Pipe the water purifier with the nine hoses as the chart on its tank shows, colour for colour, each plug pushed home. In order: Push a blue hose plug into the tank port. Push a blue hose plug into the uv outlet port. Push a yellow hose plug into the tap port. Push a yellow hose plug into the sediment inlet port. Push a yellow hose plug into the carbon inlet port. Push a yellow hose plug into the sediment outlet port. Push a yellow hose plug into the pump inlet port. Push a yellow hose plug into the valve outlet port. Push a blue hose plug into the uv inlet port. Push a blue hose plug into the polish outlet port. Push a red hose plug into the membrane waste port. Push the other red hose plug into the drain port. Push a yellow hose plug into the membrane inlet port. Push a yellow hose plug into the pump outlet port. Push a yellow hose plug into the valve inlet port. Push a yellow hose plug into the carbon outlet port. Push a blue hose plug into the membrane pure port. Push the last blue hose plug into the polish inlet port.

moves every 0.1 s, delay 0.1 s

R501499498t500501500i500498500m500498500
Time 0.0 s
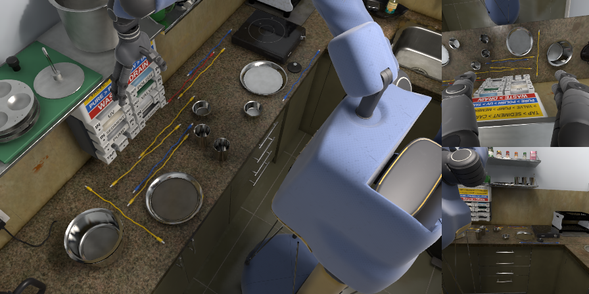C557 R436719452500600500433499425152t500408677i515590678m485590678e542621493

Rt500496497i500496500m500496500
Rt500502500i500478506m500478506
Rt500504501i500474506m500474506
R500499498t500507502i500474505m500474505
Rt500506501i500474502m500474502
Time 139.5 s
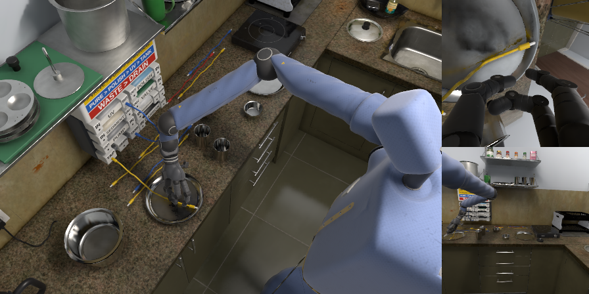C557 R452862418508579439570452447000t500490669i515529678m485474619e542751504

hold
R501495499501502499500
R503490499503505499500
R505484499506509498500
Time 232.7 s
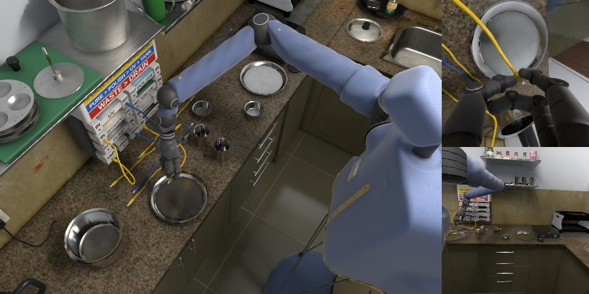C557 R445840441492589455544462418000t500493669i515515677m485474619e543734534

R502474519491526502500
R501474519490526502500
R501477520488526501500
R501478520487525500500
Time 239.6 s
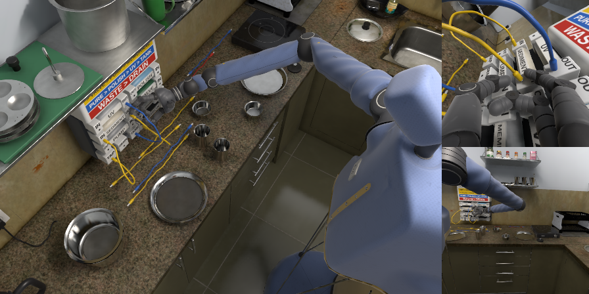C557 R409814495414514451465414538000t500481671i515525678m485475619e590772550

Rm500500504
hold
R500497500500500500500m500499502
R502497497501503502500m500499500
R504498494503507505500m500500497
R507498489504512509500e510515497
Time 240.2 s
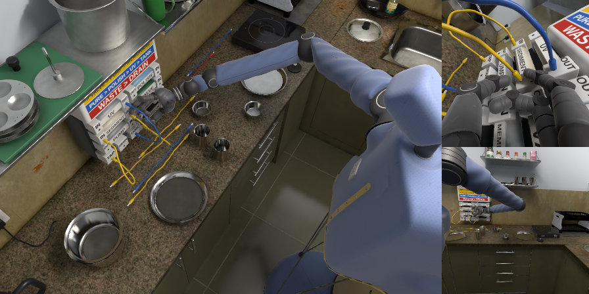C557 R409814495412513454468413538000t500481671i515525677m485474621e592774550

R510498488504515511500t500501499
R509498489503513510500
R506499493502510508500t500501499
R503499496t500501499
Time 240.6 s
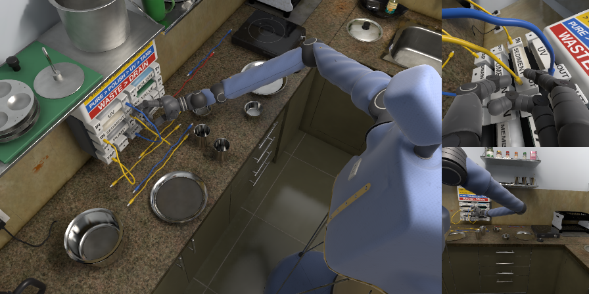C557 R412813492404503471486408537000t500482670i515525677m485475619e596781548

R501500497500502502500
hold
R501498498
hold
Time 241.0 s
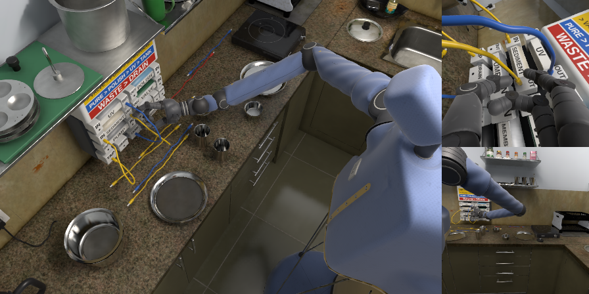C557 R412814492403500474490408538000t500483669i515525677m485475619e596783547

hold
Rt500515499i500481495
Ri500480493
Ri500480493
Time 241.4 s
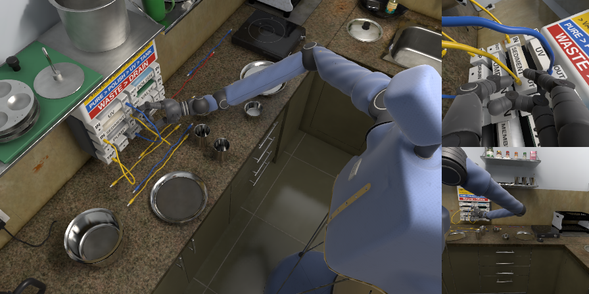C557 R413814492403500474490408538000t500490669i515515675m485475619e596783547

Rt500505499i500485494
hold
hold
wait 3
R496499502
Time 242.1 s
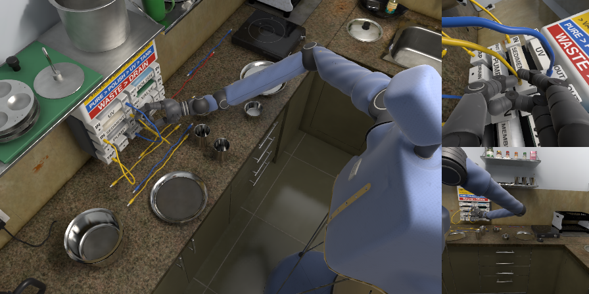C557 R413814492403500474490408538000t500493670i515511675m485475619e596783547

R491499504
R488499506
R487498508t500510494
R487498509t500512493i500482492
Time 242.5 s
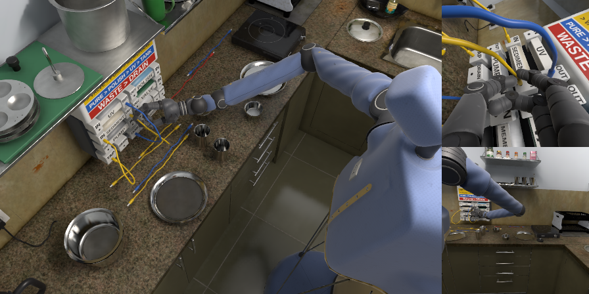C557 R411814492404500473490408537000t500492669i515509673m485475619e594783546

R486498510t500515491i500481491
Rt500519489
R489498509t500524487
R494498507t500526485
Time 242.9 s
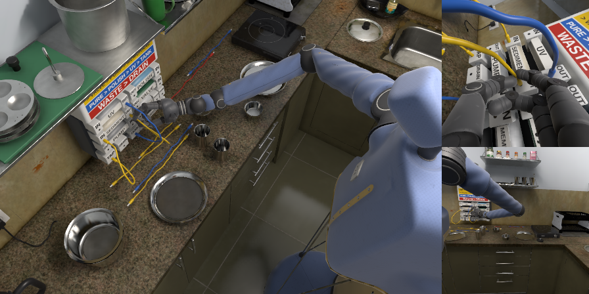C557 R410814492404500473490408537000t500492668i515509672m485475619e593784546

R499497504e502496503
R501497502
R502496500t500506498
R502496500t500507496
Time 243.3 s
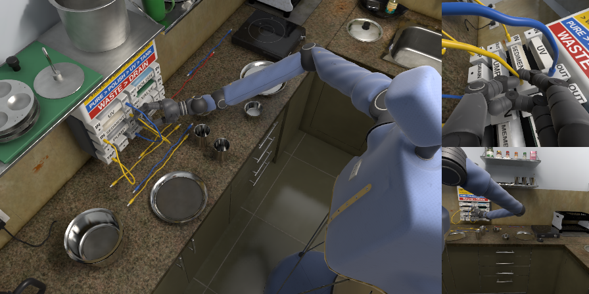C557 R411814492403500474490408538000t500497668i515511674m485475619e594783547

Rt500509493
hold
Rt500512492
R499497500t500514491
R496497502t500516490
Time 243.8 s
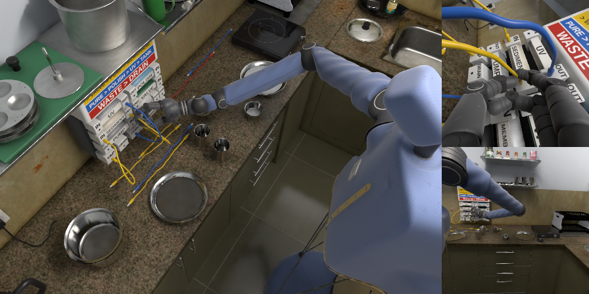C557 R411814492403500474490408538000t500495667i515509674m485475619e595783547

R492498504t500518489
R489498506t500520488
R487498507t500522487
R486498509t500523485
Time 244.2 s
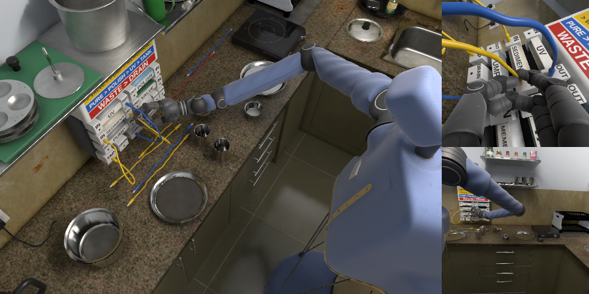C557 R410814492404500473490408537000t500496667i515509673m485475619e593783546

R485497510t500525484
Rt500525484
hold
hold
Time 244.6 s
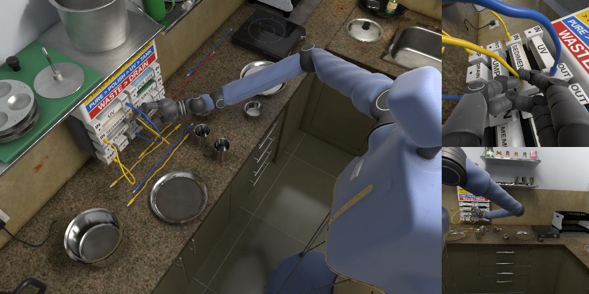C557 R409815493404500473490408537000t500497666i515510673m485475619e593784546

R496495504
R502494501
R504494499
R505494498t500499500
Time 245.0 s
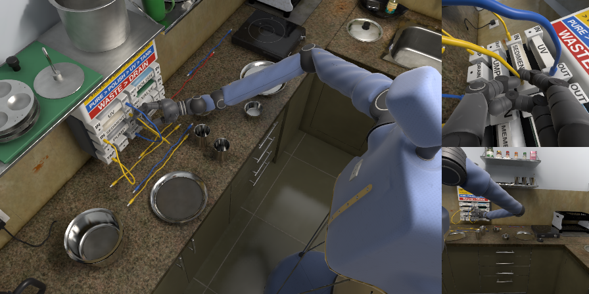C557 R410815493403500474490408537000t500499667i515512674m485475619e594784546

Rt500500498
Rt500500496
Rt500502499
Rt500504500
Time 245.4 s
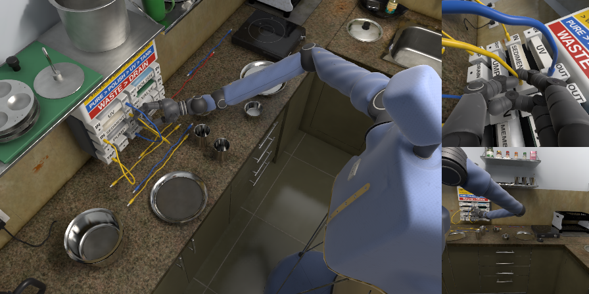C557 R411814493403500474490408538000t500494667i515507674m485475619e595783547

Rt500497502i500512505
Rt500496502i500517504
Ri500517503
Ri500514501
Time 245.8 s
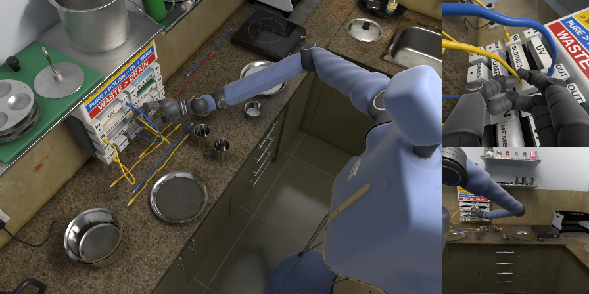C557 R411814492403500474490408538000t500491669i515518677m485475619e595783547

R501498499
hold
hold
Ri500501500
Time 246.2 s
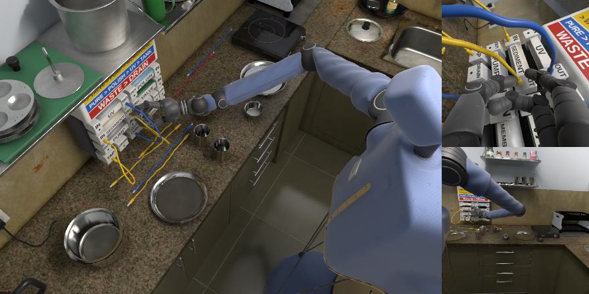C557 R411814493403500474490408538000t500490669i515528678m485475619e595783547

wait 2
R505499501e502496502
R511500503
R521497505
R530496505
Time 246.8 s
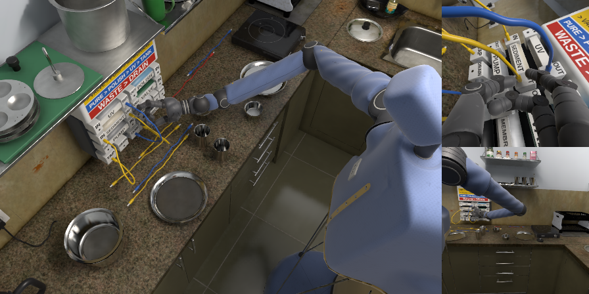C557 R416814494403500475490408538000t500490669i515528678m485475619e599781549

R541498507
R550504506e539488512
R554506506e541486512
R554506503e540486510
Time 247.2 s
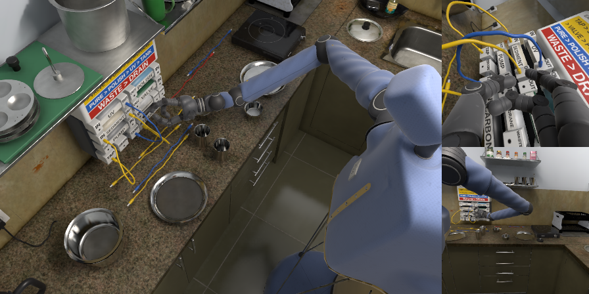C557 R435815497403500475490408538000t500490669i515528678m485475619e615776554

R553504493e538488508
R552502482e534489506
R550502474e529491504
R548501472
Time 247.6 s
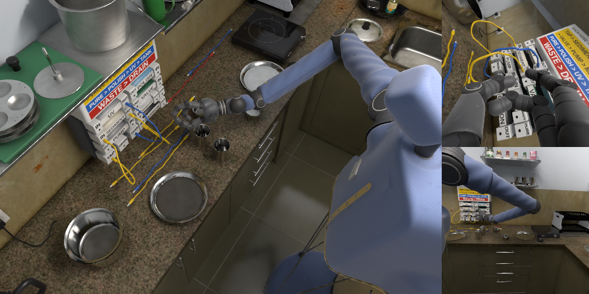C557 R457817492403501475490408537000t500490669i515528678m485475619e629770557

R542500473
R536500476
R529500481
R523501484
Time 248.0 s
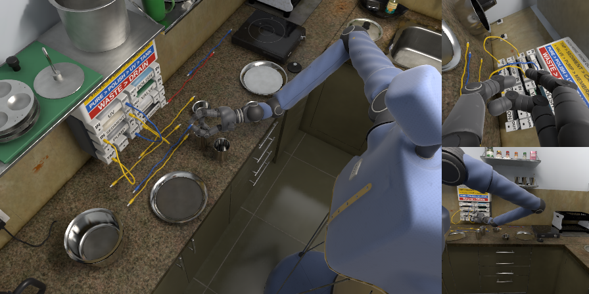C557 R473818483403500475490408537000t500490669i515528678m485475619e638769557

R516500488
R510500492
R505499496
hold
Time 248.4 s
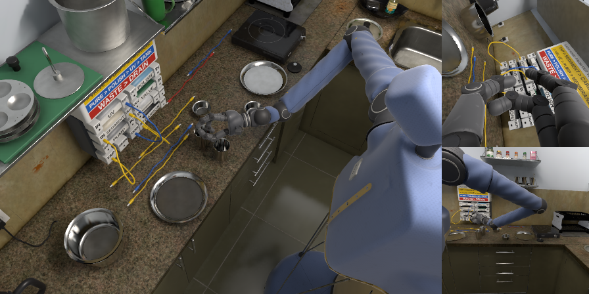C557 R477818480403500474490408537000t500490669i515528678m485475619e640769557

hold
hold
B499503500
B497512500
B495525500
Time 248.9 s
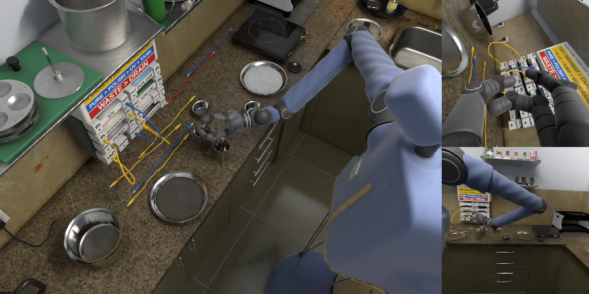C557 R477818479403500474490408538000t500490669i515528678m485475619e640769555

B492538499
B489549499
B487557499
R501498498 B487561500
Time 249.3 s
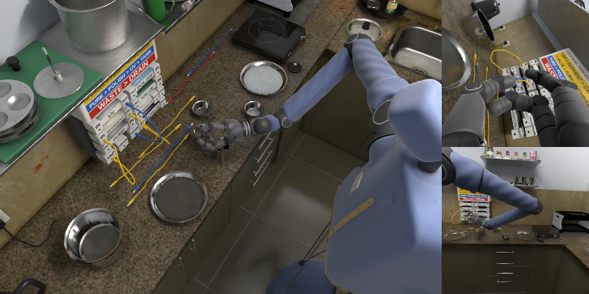C557 R476818461403500474490408537000t500490669i515528678m485475619e638769535

B487563499
B487561499
B488556499
B489547500
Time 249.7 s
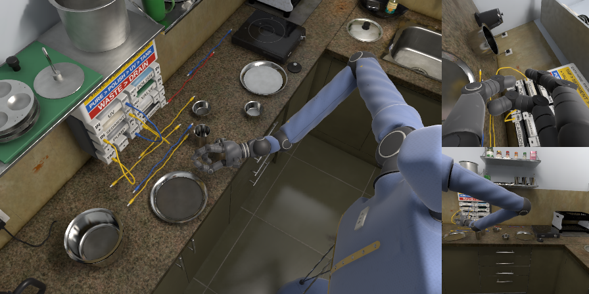C557 R473818436403500475490408537000t500490669i515528678m485475619e637769510

B491537500
B495524500
hold
hold
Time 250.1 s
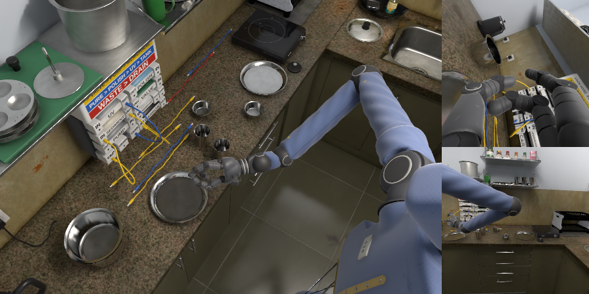C557 R473818422403500475490408537000t500490669i515528678m485475619e636768499

hold
R501498497500500500500
R501496494
hold
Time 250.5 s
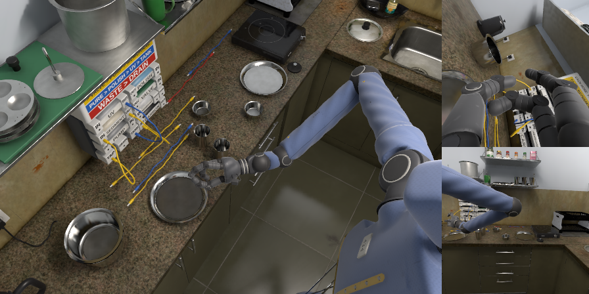C557 R472818423403500475490408538000t500490669i515528678m485475619e636769499

hold
hold
hold
R500499503500500498500
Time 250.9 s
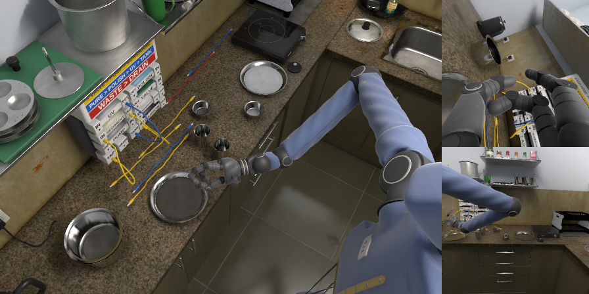C557 R472818422403500475490408538000t500490669i515528678m485475619e636769499

R498498508499501495500
R495498516498502490500
R493499523498503486500
R491501532497504482500
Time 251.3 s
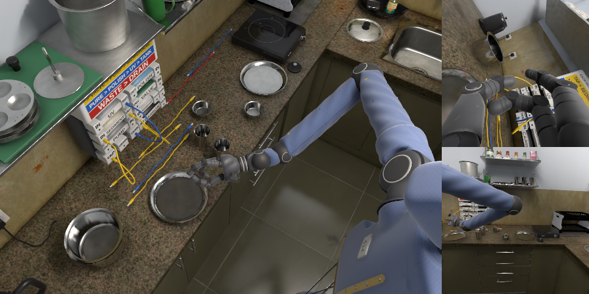C557 R471818428403509477482410540000t500490669i515528678m485475619e637762501

R489502539496505479500
R487503544496507476500
R486503545497509475500
R486504545498510475500
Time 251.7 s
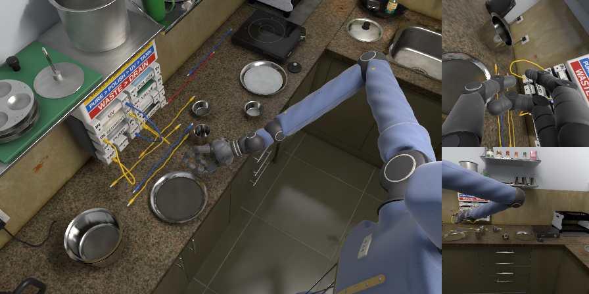C557 R466821445408536484460422548000t500490669i515528678m485475618e637751504

R487506544498511476500
R487507544499512477500e469496502
R486509544500513477500e460500501
R485511543500514478500e452504499
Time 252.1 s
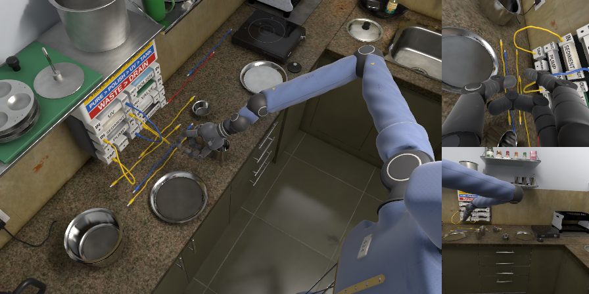C557 R460825465423564496446439558000t500490669i515529678m485475618e626749504

R486513542501515478500
R486516542502516479500
R485518541504516480500
R486522540505516481500
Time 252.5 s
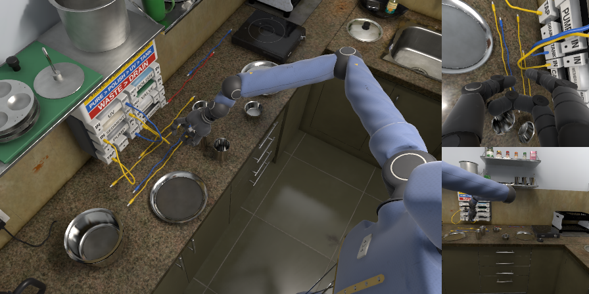C557 R455832484445583510445455570000t500490669i515529678m485475618e604752502

R486524539505516482500
R486528538506516483500e432507480
R486530537507516484500
R487533536508516485500
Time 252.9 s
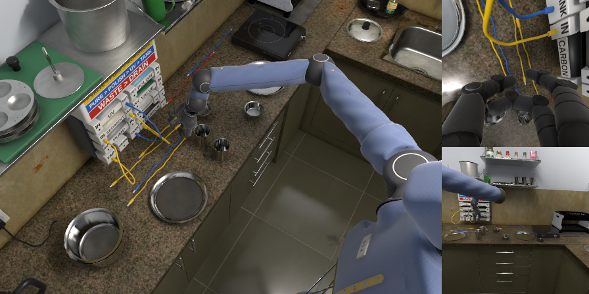C557 R450844502470592524451463579000t500490669i515529678m485475618e579755496

R489535533508514486500
R492534528508512489500
R495532522507509492500
R498529516505506495500
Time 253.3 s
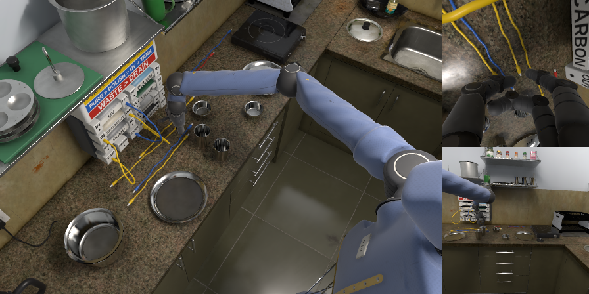C557 R446858517493593536461464585000t500490669i515529678m485475618e558759485

R499524510503503497500
R501518505502501498500
R501512500502500499500
R501505499
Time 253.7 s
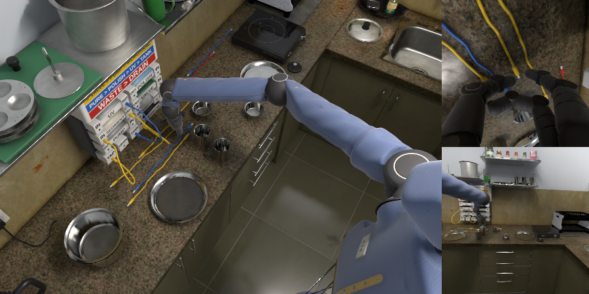C557 R445867521499592539463463585000t500490669i515529678m485475618e553762481

hold
hold
hold
R501503500
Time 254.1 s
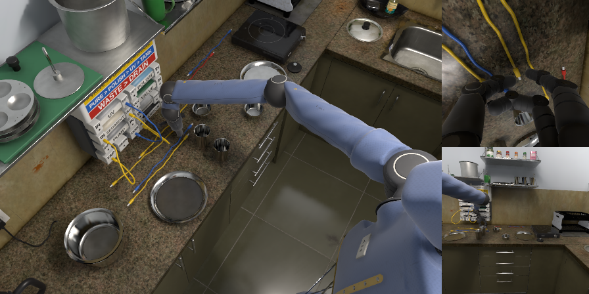C557 R445868521499592540463462585000t500490669i515529678m485475618e553763481

R501508502500500501500
R501512503e494506495
R501513503e495505495
R501510501
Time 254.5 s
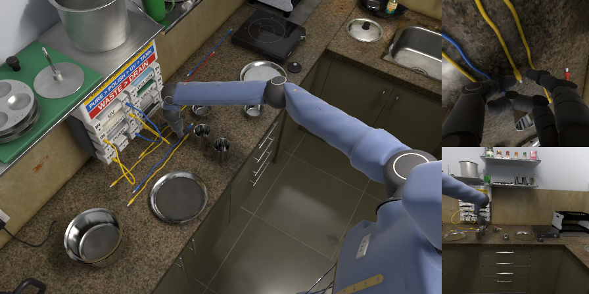C557 R445874523498592540463462585000t500490669i515529678m485475618e552764480

R502506499
R501502499
R501500499t500501497
Rt500501496
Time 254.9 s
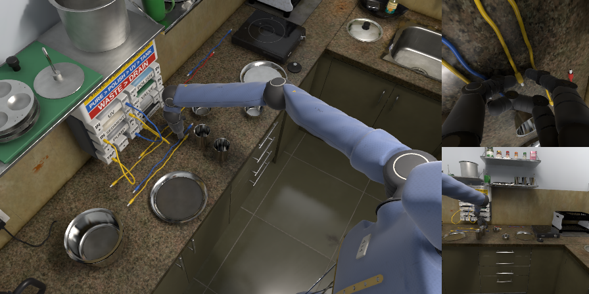C557 R446875523498592540463462585000t500491668i515529678m485475618e552765480

Rt500501496
Rt500500501i500488500
Rt500499503i500484498m500500501
Rt500499504i500483497
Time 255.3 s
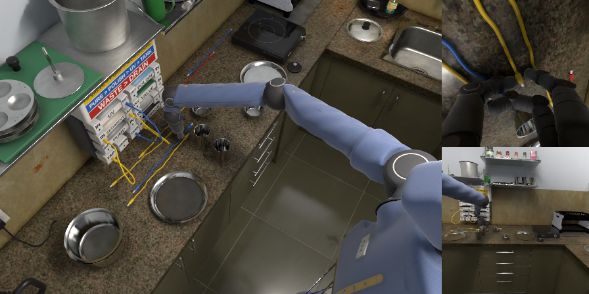C557 R446875524498592540463462585000t500491667i515523679m485475619e552765480

Rt500499502i500481494
Rt500499502i500480493
Rt500499500i500480492
Rt500503496i500481492
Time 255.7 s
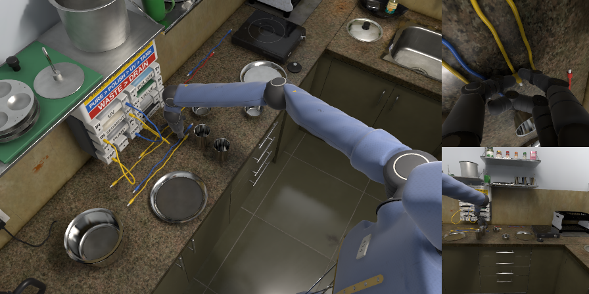C557 R445875524498591540464462585000t500489669i515512676m485475619e553765480

Rt500502496i500481492
Rt500503496i500481492
Rt500505495
Rt500510494i500481492
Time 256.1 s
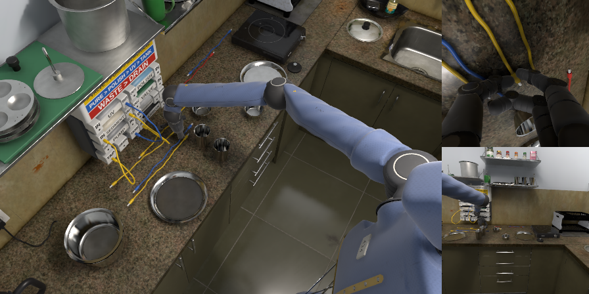C557 R445875524497591540464462585000t500486668i515509675m485475619e553765480

Rt500514492
Rt500518491
R502501497t500521489
R502497496t500523488
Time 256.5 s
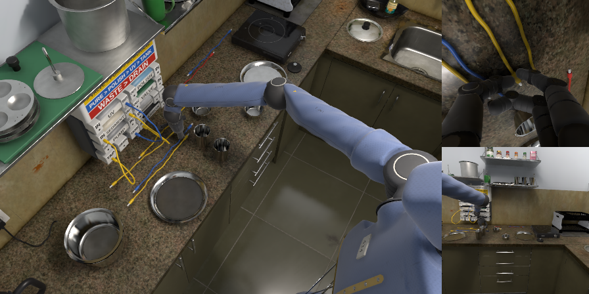C557 R446875523497591540464462585000t500489668i515511676m485475619e553765480

R501491496t500523487i500481492
R502481493499499501500t500522488
R503472490498498502500t500519489i500479490
R505467488498496503500t500515491
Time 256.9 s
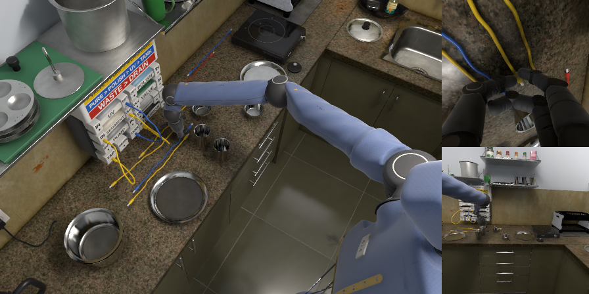C557 R446869521496592539463462585000t500492670i515514677m485475619e556763483

R504465485497496503500
R505461483497495503500e517486513
R505457481496494504500e520483515
R506451478495493505500
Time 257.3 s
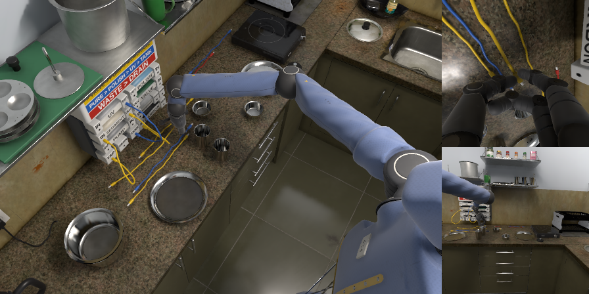C557 R447854515488593535459463583000t500492670i515513677m485475619e565757490

R509448477495493506500
R509447475495492507500
R510447475495492507500e530477516
R510448473495491507500e530470516
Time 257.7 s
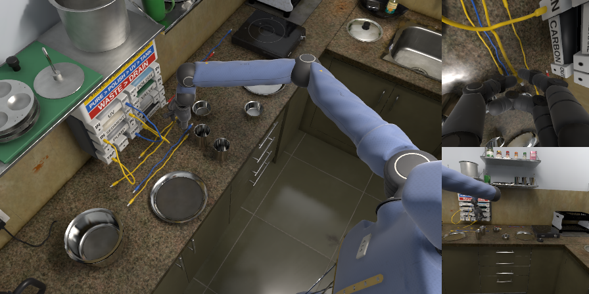C557 R451833505475593527453464580000t500492670i515513677m485475619e579749497

R509448473495491508500
R509450472495490509500
R508450472495489510500
R507451470495488511500
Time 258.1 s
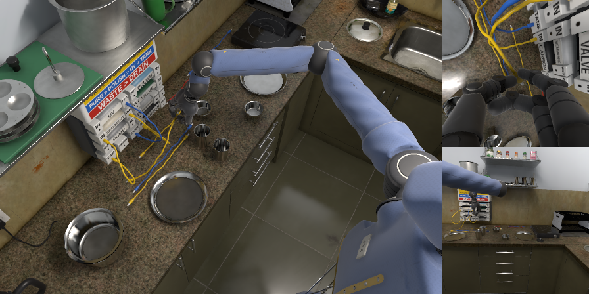C557 R454812494460590518447461575000t500492670i515513677m485475619e593741502

R506452469496488512500
R504455468496487514500
R501457467496486516500
R498462468497485518500
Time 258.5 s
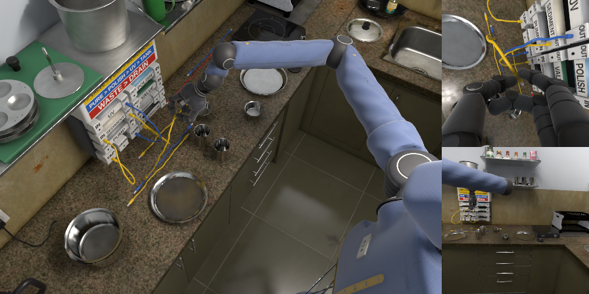C557 R455793481441581506442454567000t500492670i515513677m485475619e608738505

R495465467498485519500
R492470467498485521500
R489474466498485522500
R487479467500485524500
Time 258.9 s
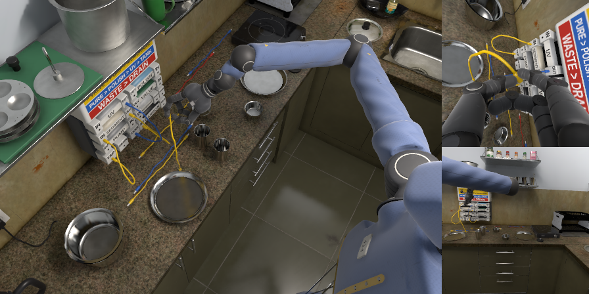C557 R451780467422562490444439556000t500492670i515513677m485475619e621738506

R485484468501487525500
R484489471501489525500
R484492474501490524500
R486494479501492521500
